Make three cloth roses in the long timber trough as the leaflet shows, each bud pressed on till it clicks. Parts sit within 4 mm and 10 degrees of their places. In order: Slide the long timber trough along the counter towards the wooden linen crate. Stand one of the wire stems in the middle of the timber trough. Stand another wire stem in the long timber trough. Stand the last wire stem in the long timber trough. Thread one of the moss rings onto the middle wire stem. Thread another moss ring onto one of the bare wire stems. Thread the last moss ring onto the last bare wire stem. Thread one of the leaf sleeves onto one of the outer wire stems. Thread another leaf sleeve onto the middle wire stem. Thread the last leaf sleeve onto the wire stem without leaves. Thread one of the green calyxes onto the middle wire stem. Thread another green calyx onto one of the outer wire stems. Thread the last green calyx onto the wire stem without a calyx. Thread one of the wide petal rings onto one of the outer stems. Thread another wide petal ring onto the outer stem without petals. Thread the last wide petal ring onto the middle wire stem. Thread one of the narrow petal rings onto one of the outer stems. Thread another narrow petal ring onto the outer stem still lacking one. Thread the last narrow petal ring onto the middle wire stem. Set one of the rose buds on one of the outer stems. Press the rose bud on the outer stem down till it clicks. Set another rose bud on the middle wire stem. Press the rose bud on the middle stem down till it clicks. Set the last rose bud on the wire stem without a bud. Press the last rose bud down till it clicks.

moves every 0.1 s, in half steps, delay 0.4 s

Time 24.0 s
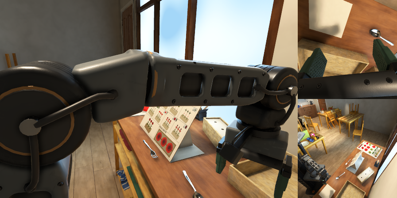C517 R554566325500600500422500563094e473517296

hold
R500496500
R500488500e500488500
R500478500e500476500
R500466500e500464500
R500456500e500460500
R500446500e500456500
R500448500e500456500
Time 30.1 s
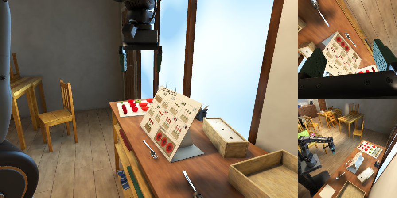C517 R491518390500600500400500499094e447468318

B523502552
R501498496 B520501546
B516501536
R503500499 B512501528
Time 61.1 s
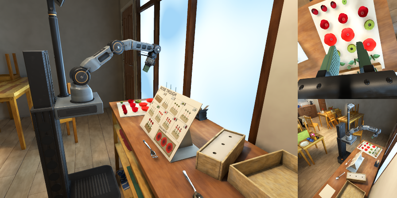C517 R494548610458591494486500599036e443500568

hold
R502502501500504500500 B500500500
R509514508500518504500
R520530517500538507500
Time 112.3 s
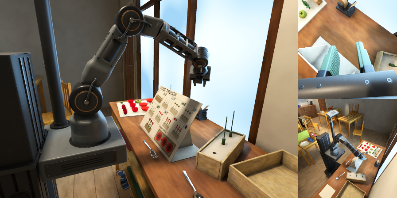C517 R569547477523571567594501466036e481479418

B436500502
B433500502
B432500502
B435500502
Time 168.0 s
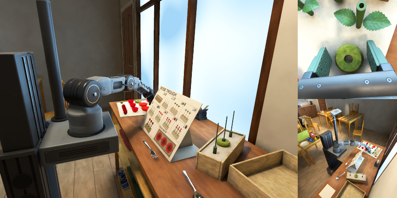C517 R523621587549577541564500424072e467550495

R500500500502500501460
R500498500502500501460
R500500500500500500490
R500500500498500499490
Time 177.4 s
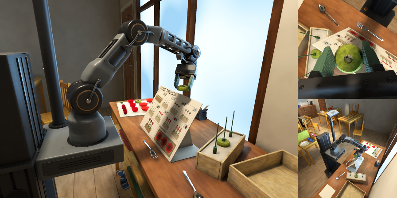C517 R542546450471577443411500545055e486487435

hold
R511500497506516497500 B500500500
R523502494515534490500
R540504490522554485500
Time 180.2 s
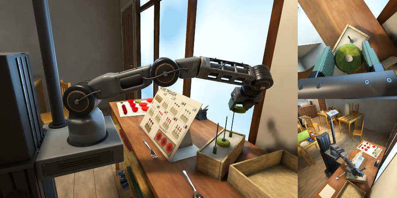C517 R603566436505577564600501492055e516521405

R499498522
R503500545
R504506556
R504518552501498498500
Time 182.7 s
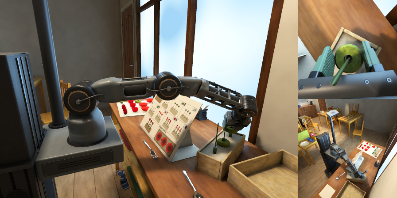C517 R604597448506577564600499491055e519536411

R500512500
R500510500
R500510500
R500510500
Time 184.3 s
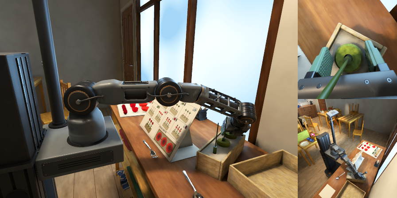C517 R604604448506577564600499492065e520541411

R498450487
R498430483
R498426483
R498420487500498500500
R495418497502496501500
R492412514502494501500
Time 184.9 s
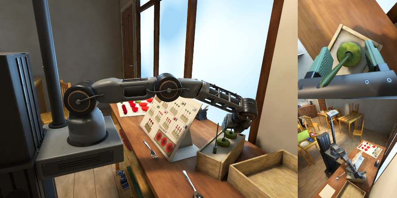C517 R604595446506577564600499491065e519534410

R490406531502490501500
R486404551502486501500
R481406565502484501500
R471414575503482499500
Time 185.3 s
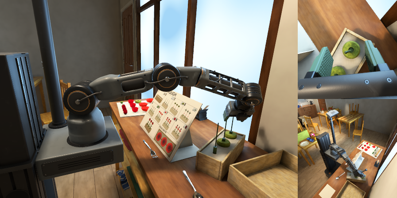C517 R603578445504576565600500494065e517525409

R460424578503482499500
R443440581504482502500
R429454582504482502500
R414468579504480500500
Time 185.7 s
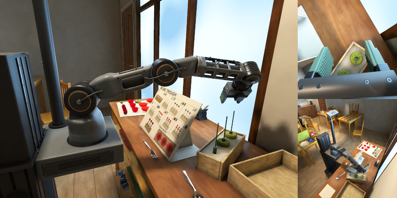C517 R599558457497576565600500505065e515521415

R408478573503480499500
R406488570502482501500
R404494569502484501500
R402498568504484502500
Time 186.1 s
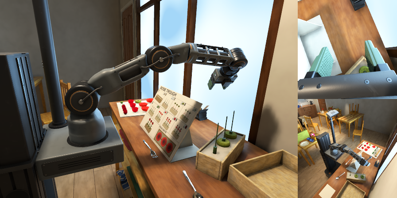C517 R584548474488574566598500518065e508506422

R408500562504484502500
R426500549502486501500
R447500535500490500500
R473500517
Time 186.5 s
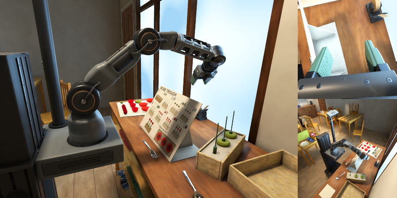C517 R564546489480573566595500530065e496493427

R493500505
hold
hold
hold
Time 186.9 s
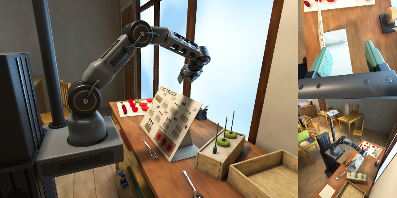C517 R553546497475572565593499536065e490489430

B494500500
B483500500
B470500500
B459500500
B449500500
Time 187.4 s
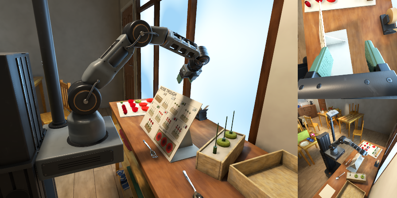C517 R553547497475572565593500536065e490489429

B441500500
B435500500
B432500500
B432500500
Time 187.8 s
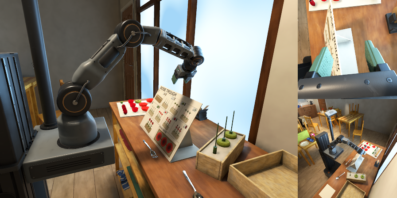C517 R540547492475572565593500536065e475489423

B435500500
B439500500
B445500499
B454500499
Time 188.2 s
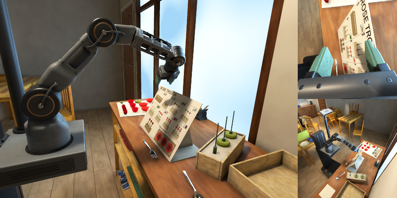C517 R515546482475572565593500536065e449489413

B465500500
B477500500
B489500500
B498500503
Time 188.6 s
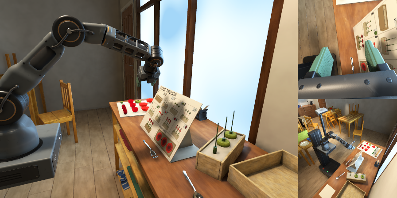C517 R492546473475572565593500536065e428489405

B501500509
B501500517
B500500526
R499500502 B500500534
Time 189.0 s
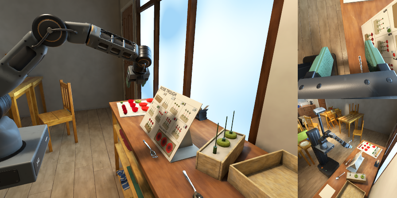C517 R484546470475572565593499536065e422489403

R499500502 B500500540
B500500547
R499500502 B500500553
R499500502500498500500 B500500559
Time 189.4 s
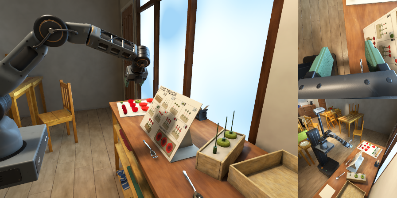C517 R479547477472572563591500541065e420489407

R499500502 B500500564
B500500570
B500500574
B500500578
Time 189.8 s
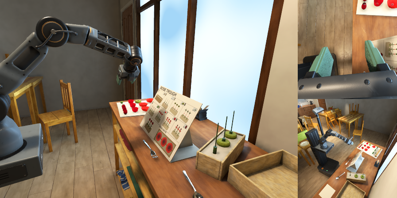C517 R464547493463572559584500554065e415489416

B500500581
B500500584
R498500501 B500500586
B500500588
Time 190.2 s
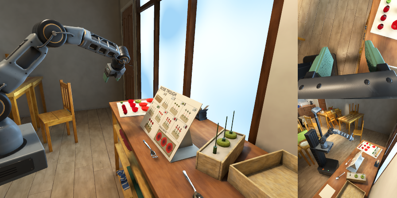C517 R437547512451572549571500570065e405489427

B500500589
B500500589
B500500588
B500500586
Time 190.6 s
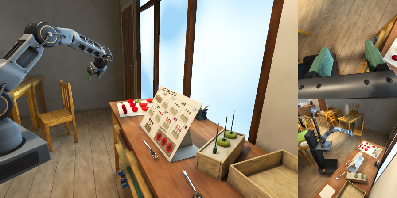C517 R402547527441572536552500585065e391489437

B500500583
B500500581
B500500578
B500500573
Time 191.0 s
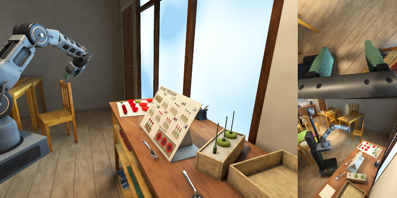C517 R362547533434572520529500596065e374489443

R502498498 B500500568
B500500563
R502500500 B500500558
B500500551
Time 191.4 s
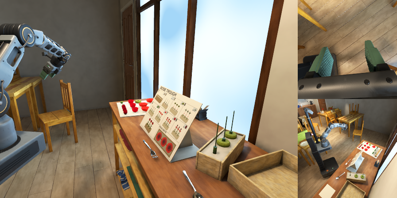C517 R330547530431572506509500600065e362489444

B500500544
B500500537
R502500501 B500500530
B500500523
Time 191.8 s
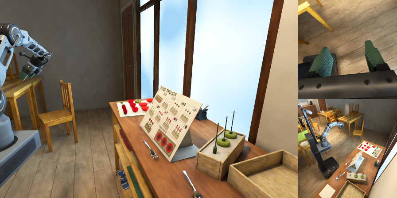C517 R299546521431572492488500599065e347489443

R502500501 B500500515
R504498501 B500500508
B505500502
B518500499
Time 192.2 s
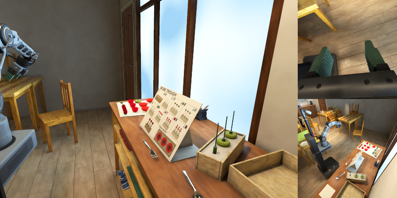C517 R284547514432572485478500598065e341489442

R499502504 B534500499
B547500500
B555500500
B556500500
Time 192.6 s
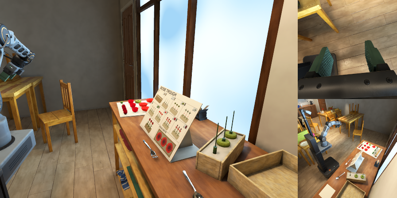C517 R282546513433572484476499597065e339489444

B551500500
B540500500
R501498496500502500500 B525500500
hold
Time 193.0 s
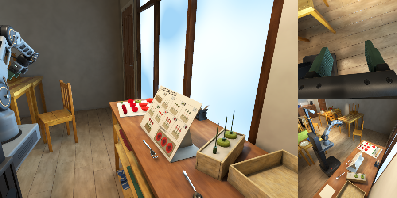C517 R277546533433572484476500597065e334489465

B504500495
B505500488
B509500479
B512500471
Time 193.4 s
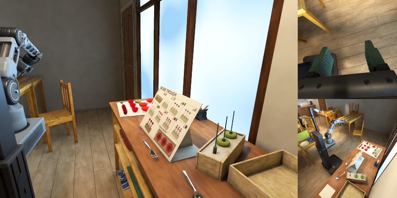C517 R274547548433572484477500597065e332489476

B516499464
R502500501 B519499457
B522499452
R502500500 B525499446
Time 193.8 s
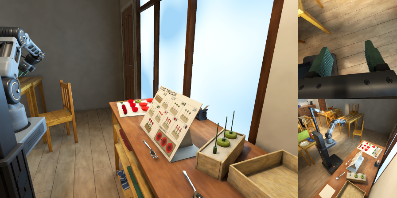C517 R278547553432572487481500598065e334489480

B528498440
R502500502 B531498433
R504500502 B533498429
B535498426
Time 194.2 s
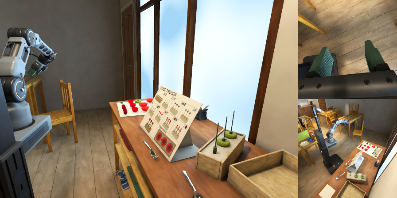C517 R296546569431572496493500600065e343489491

B536497422
B538497418
B539497416
B540497416
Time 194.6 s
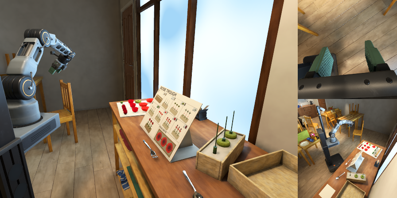C517 R327546590431572509513500599065e358489504

B540496413
B540496413
B540496413
B540496416
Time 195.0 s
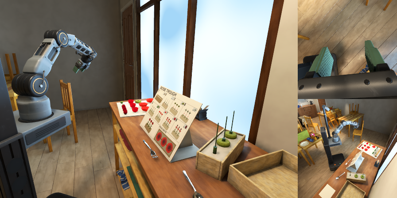C517 R368546606435572525536500593065e379489516

B539497417
B539497419
B537497421
B536497423
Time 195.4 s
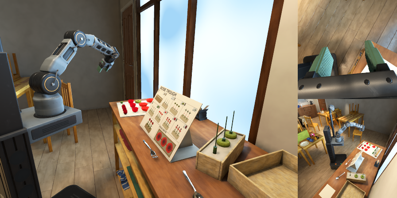C517 R410546612443572539556500583065e397489521

B533497428
B531497433
B529498439
B527498445
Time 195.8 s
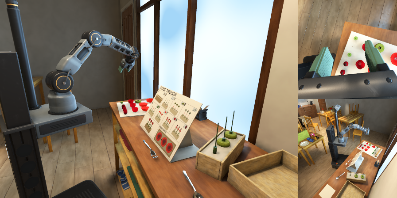C517 R460547606455572553576500565065e426489522

B524498450
B520498455
R497500501 B517498462
B514499469
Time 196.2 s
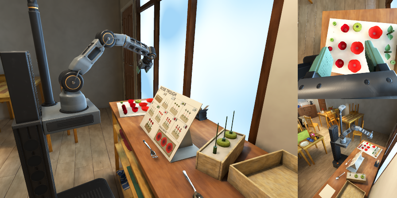C517 R495546594466572561587500549065e444489519

B511499476
B508499483
R497498501 B504499490
hold
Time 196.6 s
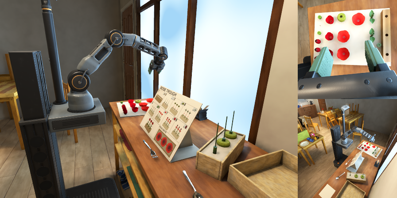C517 R515547583474572564593500537065e454489515

hold
hold
hold
hold
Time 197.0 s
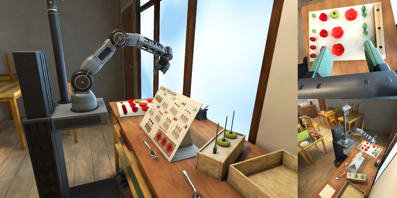C517 R521547579477572565594500534065e457489514

R500500500
hold
hold
hold
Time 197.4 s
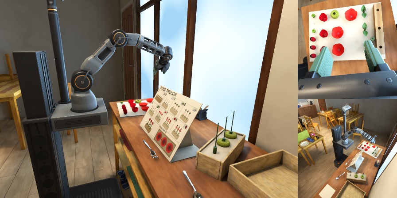C517 R521546579477572565594500534065e457489514

R488514514500504500506 B500500500
R478530531498508499500
R464548549498512499500
R458558562498516499500
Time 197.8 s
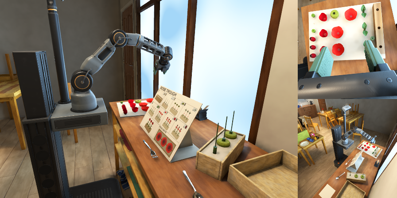C517 R521546579477572565594500534065e457489514

R453564566498518499500
R451566567498518499500
R451566567497518501500
R451566567497520501500
